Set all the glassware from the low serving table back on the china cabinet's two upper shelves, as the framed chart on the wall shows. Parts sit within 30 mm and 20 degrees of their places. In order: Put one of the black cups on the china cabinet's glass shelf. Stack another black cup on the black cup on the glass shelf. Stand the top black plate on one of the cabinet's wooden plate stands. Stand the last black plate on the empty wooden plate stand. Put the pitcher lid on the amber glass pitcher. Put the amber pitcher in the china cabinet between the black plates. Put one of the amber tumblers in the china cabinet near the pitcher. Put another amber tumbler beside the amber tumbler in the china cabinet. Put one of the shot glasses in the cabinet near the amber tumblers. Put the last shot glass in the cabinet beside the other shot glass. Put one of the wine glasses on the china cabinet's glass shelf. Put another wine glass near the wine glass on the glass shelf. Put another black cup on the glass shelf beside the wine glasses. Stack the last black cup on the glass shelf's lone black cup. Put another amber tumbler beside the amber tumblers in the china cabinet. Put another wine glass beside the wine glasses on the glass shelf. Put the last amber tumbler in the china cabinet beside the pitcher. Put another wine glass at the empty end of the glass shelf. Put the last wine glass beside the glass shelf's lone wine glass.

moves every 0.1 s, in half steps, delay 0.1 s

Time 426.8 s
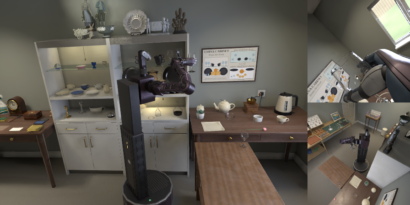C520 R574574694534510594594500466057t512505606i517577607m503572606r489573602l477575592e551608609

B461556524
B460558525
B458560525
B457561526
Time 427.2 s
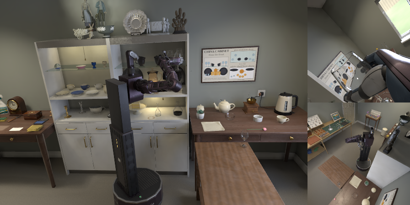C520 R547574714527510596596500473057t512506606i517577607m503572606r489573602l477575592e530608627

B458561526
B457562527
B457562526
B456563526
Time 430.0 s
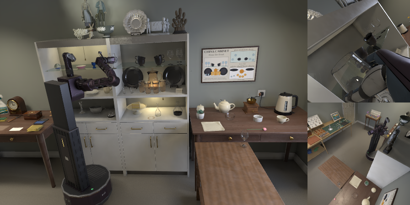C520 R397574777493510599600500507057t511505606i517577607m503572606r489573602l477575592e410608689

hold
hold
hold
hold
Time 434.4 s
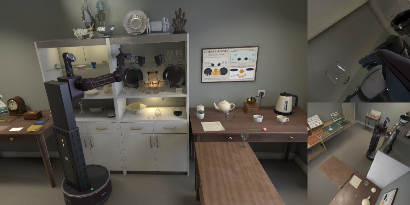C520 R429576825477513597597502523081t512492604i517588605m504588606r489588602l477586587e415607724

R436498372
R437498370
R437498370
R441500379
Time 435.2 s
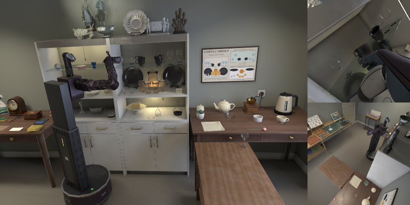C520 R408576779477513596597502523081t512492604i517588605m504588606r489588602l477586587e408613684

hold
hold
hold
hold
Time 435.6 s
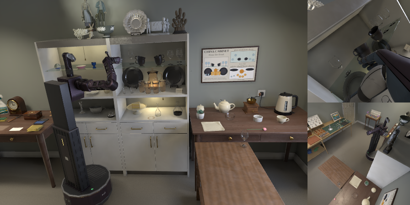C520 R407576777476513596597502524081t512492604i517588605m504588606r489588602l477586587e407614680

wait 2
R497504501
R497514501e498514496
R497526501e499528497
R498538503e499538497
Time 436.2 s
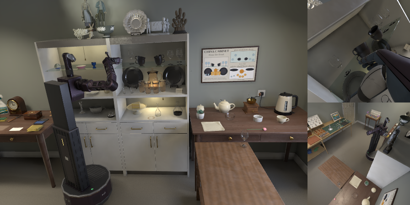C520 R407578777476513596597502524081t512492604i517588605m504588606r489588602l477586587e407615680

R498548503e495542492
R498550503e496544491
R497544501e497542494
R497538501e499538497
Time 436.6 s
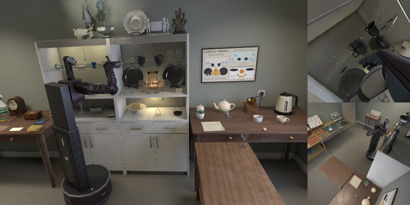C520 R407587777476513596597502524081t512492604i517588605m504588606r489588602l477586587e406623679

R497536501e498538499
R498536503e500538500
R498536503e498538499
R498534503e498536499
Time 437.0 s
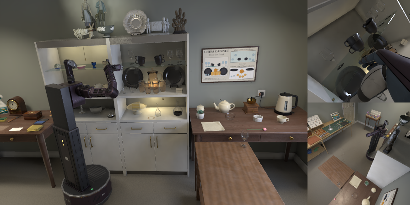C520 R407594777476513596597502524081t512492604i517588605m504588606r489588602l477586587e406631679

R497536501e498538496
R497538501e499540497
R497540501e499540497
R499536502e500538500
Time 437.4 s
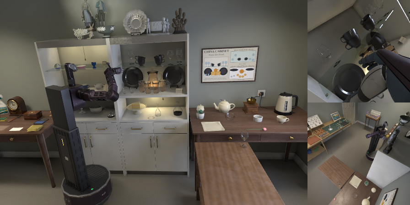C520 R407602777476513596597502524081t512492604i517588605m504588606r489588602l477586587e406638679

R498536503e498538499
R498536503e498538499
R496538502e499538497
R497536501e499538497
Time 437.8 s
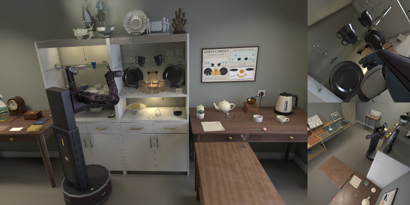C520 R407609777476513596597502524081t512492604i517588605m504588606r489588602l477586587e406646679

R497536501e498538499
R499536502e498538499
R499536502e498538499
R499538502e499538497
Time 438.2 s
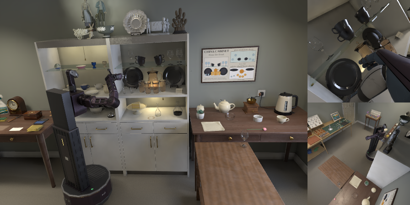C520 R407617777476513596597502524081t512492604i517588605m504588606r489588602l477586587e406653679

R497538501e499538497
R496538502e499538497
R496534502e500536500
R498526503e500534504
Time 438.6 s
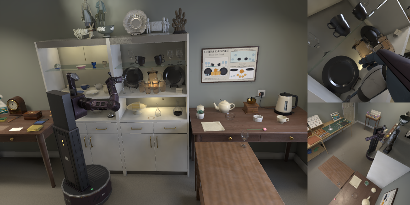C520 R407624777476513596597502524081t512492604i517588605m504588606r489588602l477586587e406661679

R499514502e501522505
hold
hold
hold
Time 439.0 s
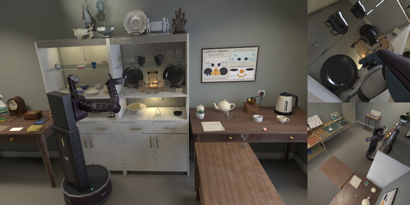C520 R407627777476513596597502524081t512492604i517588605m504588606r489588602l477586587e407665680

hold
hold
B501499500
B502495499
B504491498
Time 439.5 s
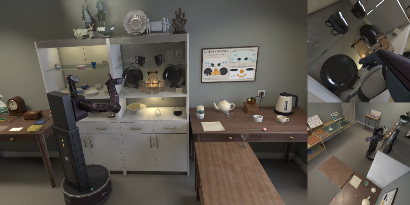C520 R407627777476513596597502524081t512492604i517588605m504588606r489588602l477586587e407665680

B507486497
B509481496
B511476494
B513472493
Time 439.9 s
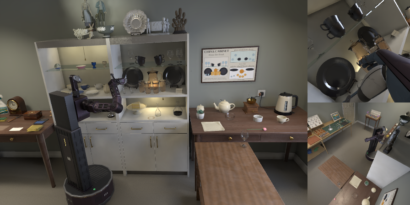C520 R415627775477513596597502523081t512492604i517588605m504588606r489588602l477586587e413665678

B515468493
B517463492
B519459491
B520456490
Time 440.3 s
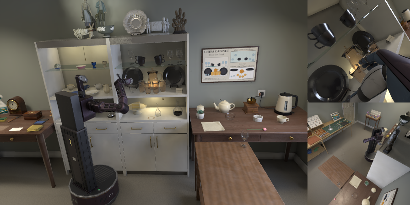C520 R431627769479513597598502520081t512492604i517588605m504588606r489588602l477586587e426665673

R499500502 B522453489
B523450488
B525446488
B526444488
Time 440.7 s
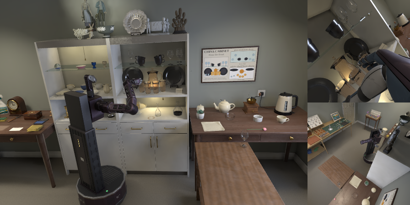C520 R455627761483513598598502517081t512492604i517588605m504588606r489588602l477586587e446665665

B527441487
B528439486
B529437486
B529435485
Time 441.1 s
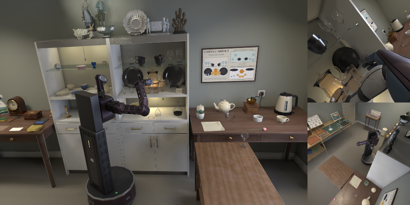C520 R484627749487513598599502513081t512492604i517588605m504588606r489588602l477586587e471665654

B529435485
B530434485
B531433485
B531434485
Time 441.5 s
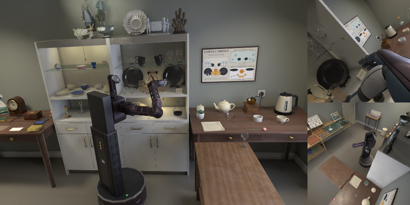C520 R515627735491513599600502509081t512492604i517588605m504588606r489588602l477586587e498665641

B530434485
B530434485
B530435485
B529437486
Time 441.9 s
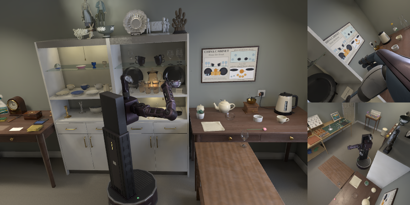C520 R546627720495513599600502504081t512492604i517588605m504588606r489588602l477586587e524665627

B528438486
B527440487
B526443487
B525446488
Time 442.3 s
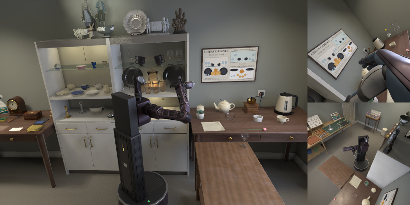C520 R574627704499513599600502500081t512492604i517588605m504588606r489588602l477586587e549665612

B524448488
B523451489
B521455490
B519459491
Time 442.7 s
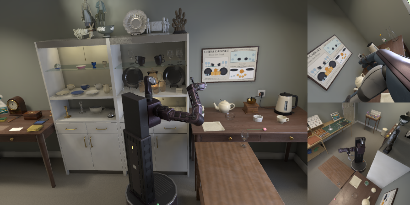C520 R597627690503513599600502497081t512492604i517588605m504588606r489588602l477586587e569665599

B517462491
B516466492
B514470493
B512475494
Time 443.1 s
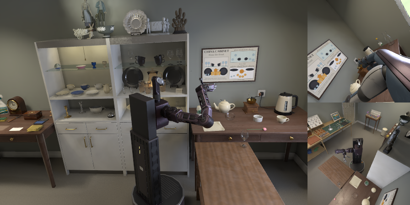C520 R613627680505513599600502495081t512492604i517588605m504588606r489588602l477586587e583665589

B509479495
B507484497
B505489498
B503494499
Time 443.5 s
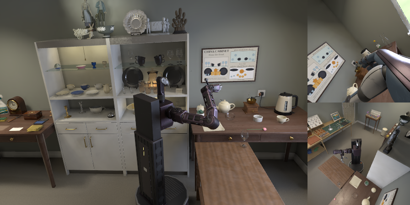C520 R621627674506513599600502493081t512492604i517588605m504588606r489588602l477586587e591665583

hold
hold
hold
hold
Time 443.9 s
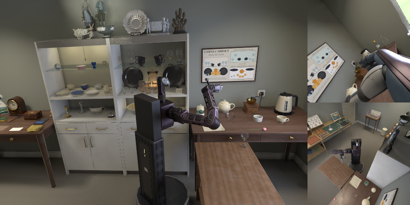C520 R622627674507513599600502493081t512492604i517588605m504588606r489588602l477586587e593665582

hold
hold
hold
R511486516494496490500t500499500m500501500l500501500
R532472533490492478500t500498500i500501500r500501500
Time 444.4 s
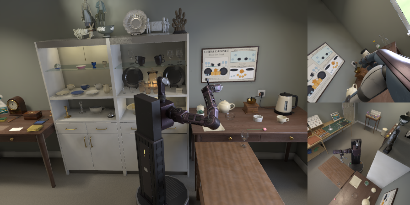C520 R622627674507513599600502493081t512492604i517588605m504588606r489588602l477586587e593665581

R565468547490488466500
R595476551490488462500i500502500m500502500r500502500l499502499
R619504535495494469500
R628534515498500480500t501499500i500502499m500502499l499503498
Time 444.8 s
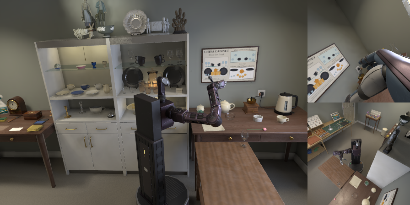C520 R633622681502519598598482501081t512490603i517588605m504589606r489590602l477586587e599664589

R624564494501506491500
R615582482500510496500
R604598473499512502500
R593606469499514506500l500502499
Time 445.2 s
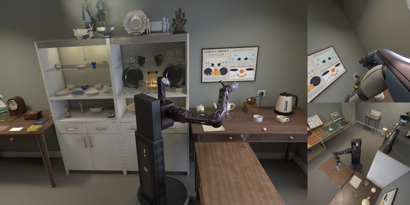C520 R658632682506520598596473500081t513489603i518590604m503590605r489591602l477587586e602668592

R581614464497514510500
R570618460497514510500
R560622457494514510500
R552626454493514512500
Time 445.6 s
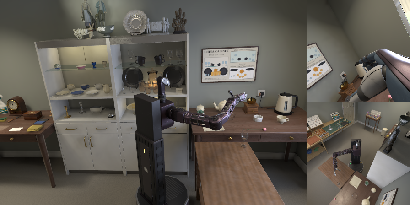C520 R675655675513522597597478492081t513489603i518590604m503591605r489591602l477588586e601672591

R544628454492514514500e496510491
R535630453492514514500
R525630450492514514500
R517628452492512514500
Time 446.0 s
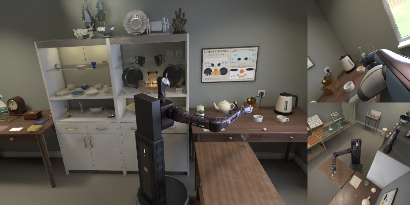C520 R685681665519528594598486484081t513489603i518590604m503591605r489591602l477588585e600675589

R508608458493510512500
R503586467494508510500
R497570473495506509500
R497568477495506509500
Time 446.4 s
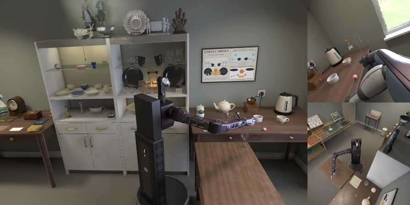C520 R688703656524534591597493477081t513489603i518590604m503591605r489591602l477588585e599678588

R500574481495506509500
R499582486493504508500
R501588491494504506500
R501596503497504505500e506558525
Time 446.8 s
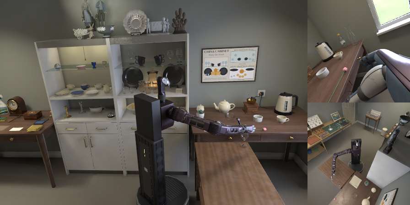C520 R688718652525539589597498474081t513489603i518590604m503591605r489591602l477588585e599681589

R504600514e470660536
R504588514e462664540
R498574508e462640540
R492558493e469596528
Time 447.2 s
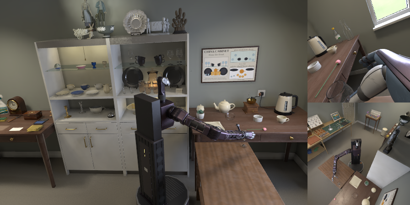C520 R690734655526542587596499472081t513489603i517590604m503591605r489591602l477588585e599697595

R495524492501500498500e486538512
Re499502502
hold
hold
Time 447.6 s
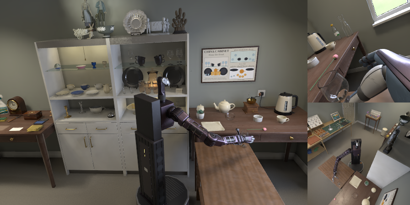C520 R689741654525541588596500473081t513489603i517590604m503591605r489591602l477588585e595709599

hold
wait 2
R499496502
hold
hold
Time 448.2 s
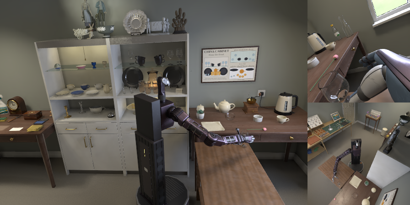C520 R690741654525541588596500473081t513489603i517590604m503591605r489591602l477588585e595709599

R497500505
R502508524508500498500
R509520545515500495500
R513534561519502495500
R514536566519502495500t500505501i500497501m500495500r500495500l500496502
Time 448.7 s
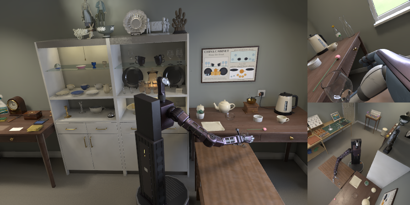C520 R691743658526536590596500473081t513489603i517590604m503591605r489591602l477588585e595715604

R513532565514502496500
R510528557506500497500
R511522548t499507501i500498501m500494501r500496500l500501500
R508516537t499507501i500492501m500494501r500496500
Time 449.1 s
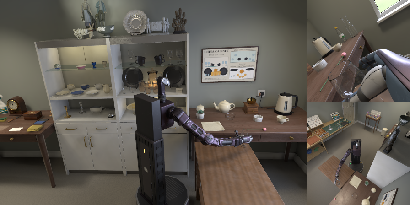C520 R694749671527526593596500472081t513493604i517587605m504586605r489586602l477585587e596723624

R505508524i500493500m500494500r500495500
Rt500504500i500495500m500495500r500495500l500499501
Rt500503500i500497500m500495500r500495500l500498501
Ri500495500m500495500r500495500l500497502
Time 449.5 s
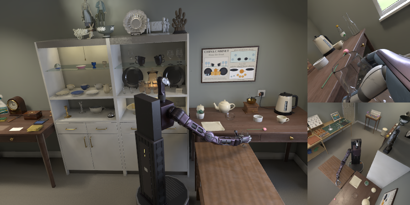C520 R695752676527526593596500472067t512500605i517580605m504579605r489580602l477586587e598722632

Rt500503500m500495500r500495500l500496502
Rt500503500i500496500m500495500r500495500l500496502
Ri500495500m500495500r500495500
Rt500498500i501500500m500495500r500495500l500496502
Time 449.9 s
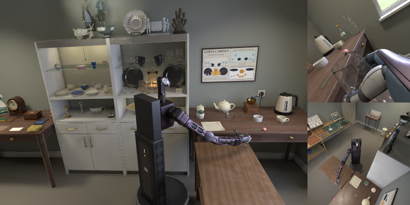C520 R695752676527526593596500472059t512503605i517575605m504573605r490574602l477581589e598722632

Rt501511500i500494500m500498500r500496500l500490502
Rt502526498i500488500m500495499
Rt503538493i499482498m500492498
Rt502534493i499481498m500491498
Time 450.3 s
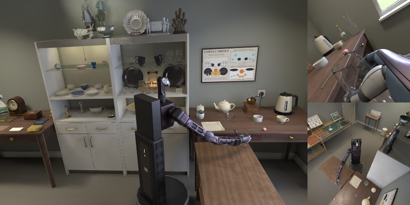C520 R695752676527526593596500472056t513505605i518574605m504572605r490569602l477571592e598722632

Rt502534493i499478498m500488498r500497500l500498500
Ri499477498m500487498
Rl500498500
R497498498
Rm501487498r500495499
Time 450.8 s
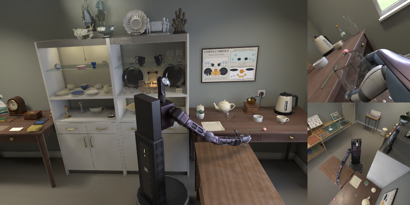C520 R695752676527526593596500472053t512507605i518574605m503572605r490567602l477568592e598722632

hold
hold
hold
hold
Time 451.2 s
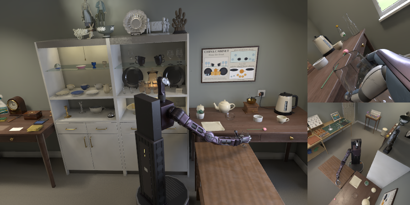C520 R695752676527526593596500472053t512507605i518574605m503572605r489566602l477568592e598722631

Re497502512
hold
R497494501e495506516
R498470499
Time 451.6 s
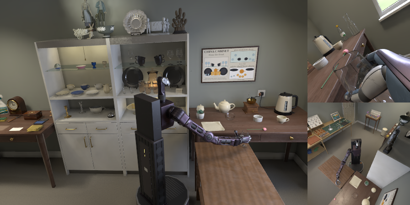C520 R695752676527526593596500472053t512507605i518574605m503572605r489566602l477568592e597722633

R496442500502500501500
R484408507502498501500
R467386517503494499500
R444378532503488499500e486492422
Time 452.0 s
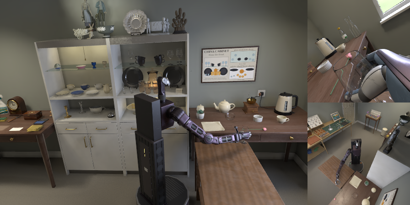C520 R694739676526527593596500473053t512507605i517574605m503572605r489565602l477568592e596724626

R425382541503486499500
R414384547502484501500
R411386549502484501500
R411386552502482501500
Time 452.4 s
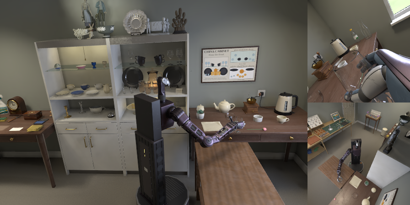C520 R679717684517526595598500482053t512507605i517574605m503572605r489565602l477568592e592724615

R413388553502482501500
R416386552501480498500
R419386555501480498500
R423382557500480500500
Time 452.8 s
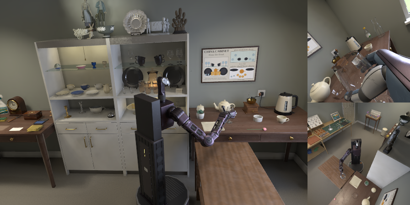C520 R662695695506526596600500493053t512507605i517574605m503572605r489565602l477568592e593723616

R424382558502482501500
R424380558500482500500
R422384558500482500500e550438548
R418384556500480500500e553414529
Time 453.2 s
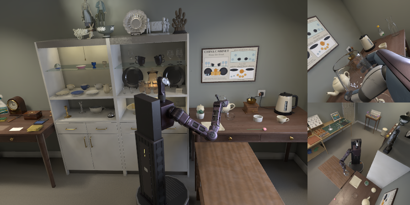C520 R647672706495526597600500505053t512507605i517574605m503572605r489565602l477568592e602715623

R413386553500482500500e552394510
R409388548501482498500e546380501
R404394545500484500500e537378508
R398398542500484500500e527376509
